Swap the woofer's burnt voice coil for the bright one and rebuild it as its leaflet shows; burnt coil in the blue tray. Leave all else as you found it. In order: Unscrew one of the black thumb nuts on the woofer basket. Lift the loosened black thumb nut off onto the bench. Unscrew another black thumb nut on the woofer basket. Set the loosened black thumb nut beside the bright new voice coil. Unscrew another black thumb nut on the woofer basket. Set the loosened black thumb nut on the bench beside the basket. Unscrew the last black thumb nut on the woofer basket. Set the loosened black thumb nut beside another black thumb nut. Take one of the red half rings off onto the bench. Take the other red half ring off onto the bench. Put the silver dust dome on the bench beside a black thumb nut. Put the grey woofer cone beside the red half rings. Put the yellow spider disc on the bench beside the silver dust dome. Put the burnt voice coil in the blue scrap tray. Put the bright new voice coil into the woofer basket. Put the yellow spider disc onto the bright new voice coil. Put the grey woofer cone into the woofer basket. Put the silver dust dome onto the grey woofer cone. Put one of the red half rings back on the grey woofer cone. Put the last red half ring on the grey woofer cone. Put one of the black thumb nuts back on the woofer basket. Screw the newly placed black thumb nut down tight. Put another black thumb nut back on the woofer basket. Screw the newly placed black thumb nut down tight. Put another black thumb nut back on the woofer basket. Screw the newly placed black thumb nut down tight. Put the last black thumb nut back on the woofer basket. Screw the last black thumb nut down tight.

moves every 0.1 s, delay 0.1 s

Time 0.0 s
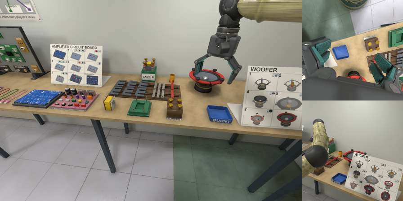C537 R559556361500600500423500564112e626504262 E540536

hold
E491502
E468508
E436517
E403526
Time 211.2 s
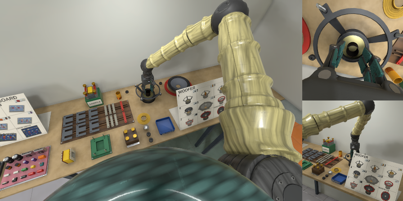C552 R491687417500600500407500464052e569545376 E481552

R500511499e496507502
R500505500e499504501
R499501500
hold
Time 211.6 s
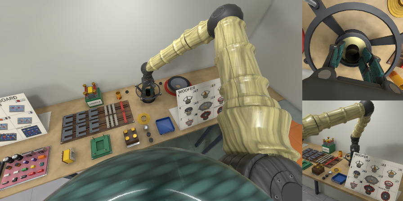C552 R491692417500600500406500465052e567549377 E481552

R499499500500500500481
hold
hold
R500500499
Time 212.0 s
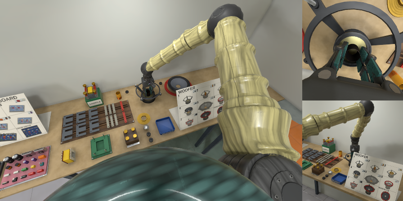C552 R491692417500600500406500465036e567549377 E481552

hold
R500500500500500500496
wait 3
R500490500
R500479500
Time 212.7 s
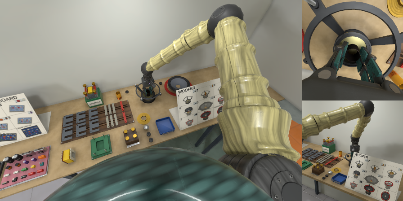C552 R491692417500600500407500465036e567549377 E481552

R499465499e510479494
R500456498e513475492
R500449500e514471490
R500449499e514472489
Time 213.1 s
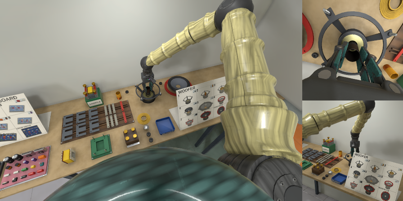C552 R491678417499600500406500465036e571540375 E481552

R502451495e515472488
R504456489e517474487
R509468478e519477486
R514482467e521480486
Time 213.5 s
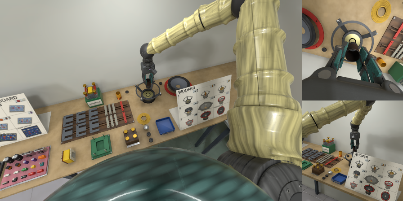C552 R492657415500600500407500464036e578528369 E481552

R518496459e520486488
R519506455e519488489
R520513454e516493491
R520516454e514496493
